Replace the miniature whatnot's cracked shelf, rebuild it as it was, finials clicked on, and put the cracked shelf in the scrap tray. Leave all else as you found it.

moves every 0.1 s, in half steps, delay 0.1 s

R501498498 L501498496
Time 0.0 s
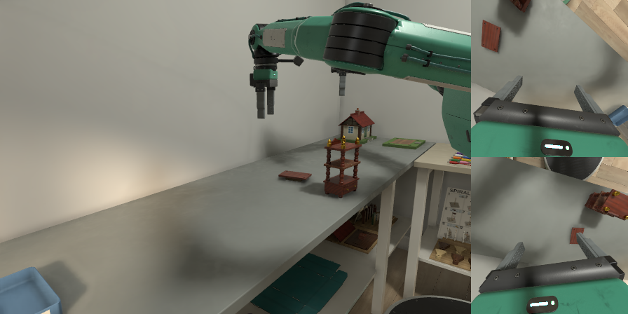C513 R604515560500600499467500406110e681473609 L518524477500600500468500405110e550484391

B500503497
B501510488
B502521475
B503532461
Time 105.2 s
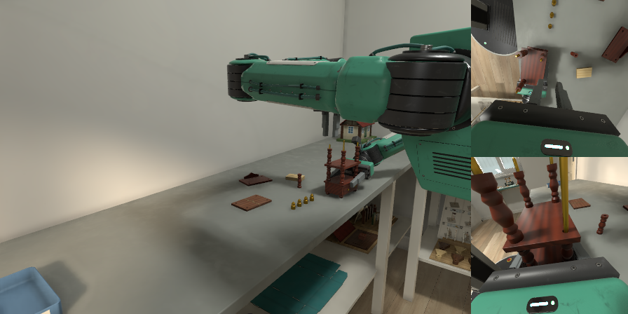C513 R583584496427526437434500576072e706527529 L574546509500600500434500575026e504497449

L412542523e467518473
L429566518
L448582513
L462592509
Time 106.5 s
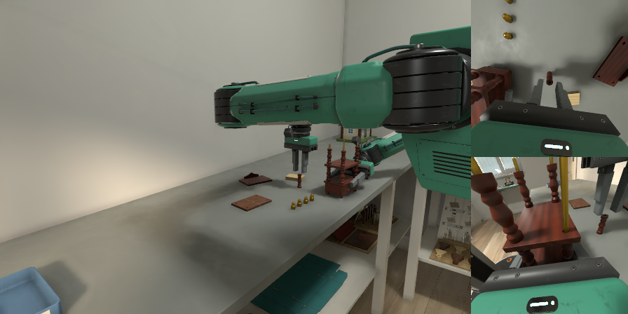C513 R583584496427526437435500576072e706527529 L552578515500600500434500575026e496514442

L499538497
L501548498
L500540500
L501526498
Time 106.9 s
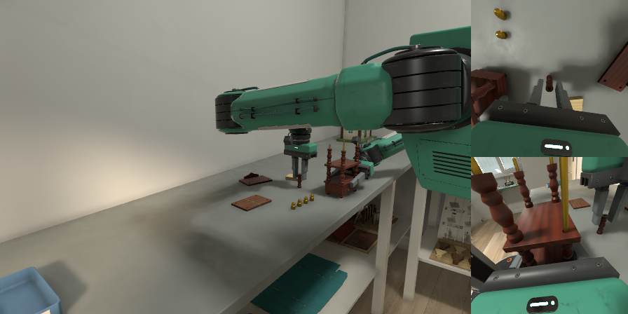C513 R583584496427526437435500576072e706527529 L552587515500600500434500575026e497519442

L499512497
hold
hold
hold
L501498498500500500474
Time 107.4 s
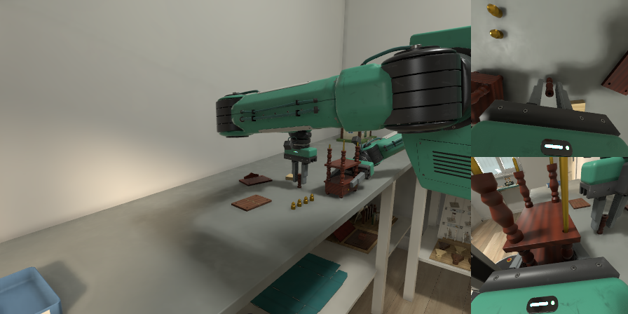C513 R583584496427526437435500576072e706527529 L552589515500600500434500575026e497520442

hold
hold
hold
L499488497
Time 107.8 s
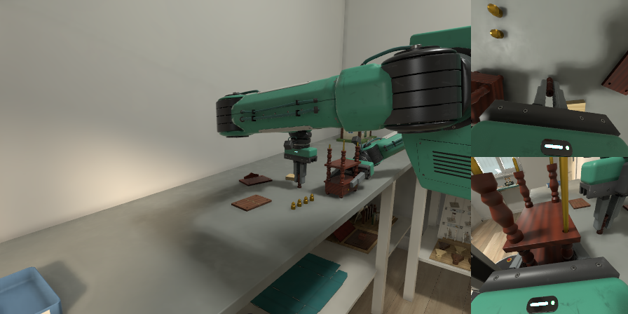C513 R583584496427526437434500576072e706527529 L552589515500600500434500575013e497520442

L499470497
L503444499
L510418497e500456506
L526402495e505450510
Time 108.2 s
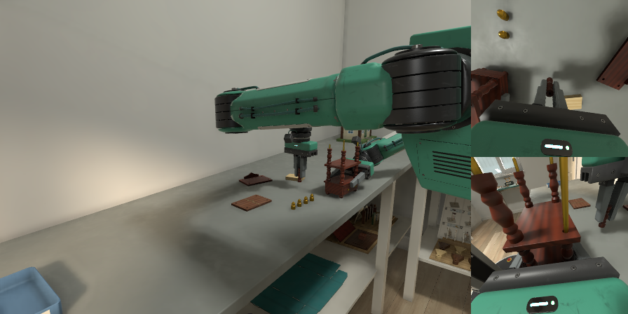C513 R583584496427526437434500576072e706527529 L553578515500600500434500575013e496514442

L543400493e518450522
L560408493e524454526
L571414493
L574416490
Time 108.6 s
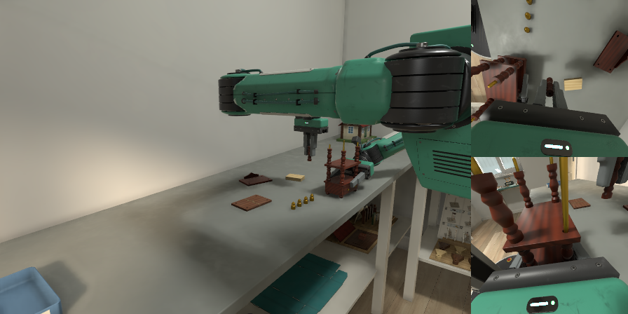C513 R583584496427526437434500576072e706527529 L564559514500600500434500575013e500504446

L576416490
L579420489
L583430489
L576458490e548474531
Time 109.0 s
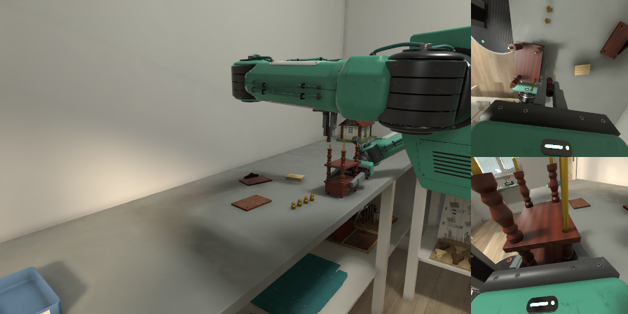C513 R583584496427526437434500576072e706527529 L579544512500600500434500575013e507498451

L559496492e538494525
L534520494e520508514
L512518496
L503508499
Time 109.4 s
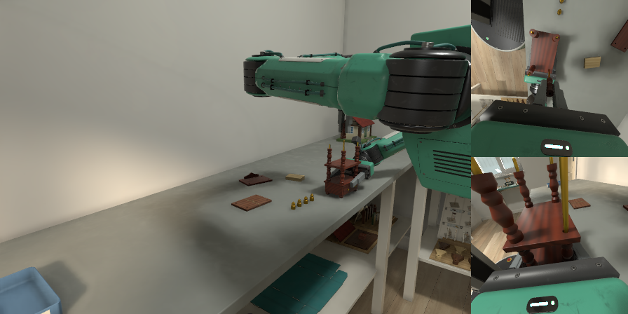C513 R583584496427526437434500576072e706527529 L589544511500600500434500575013e515495456

hold
hold
L499498497
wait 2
L499502497
L497504497
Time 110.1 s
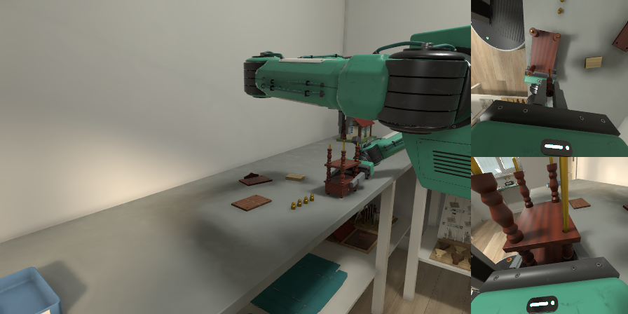C513 R583584496427526437434500576072e706527529 L590544511500600500434500575013e515496457

L497506497
L499508497
L501508498
L501506498
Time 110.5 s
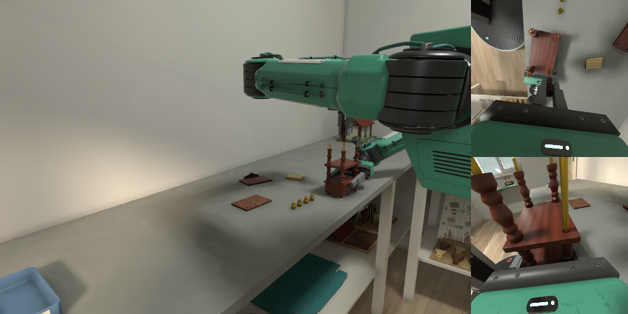C513 R583584496427526437434500576072e706527529 L589546511500600500434500575013e515497457

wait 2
L499498497
hold
L499508497
L499526497
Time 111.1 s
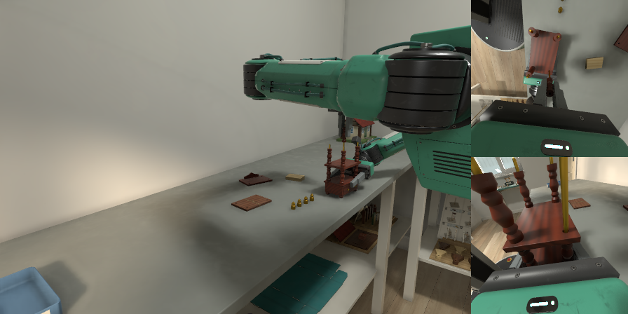C513 R583584496427526437434500576072e706527529 L589547511500600500434500575013e515497457

L499542497
L501550498
L501550498
L501546498
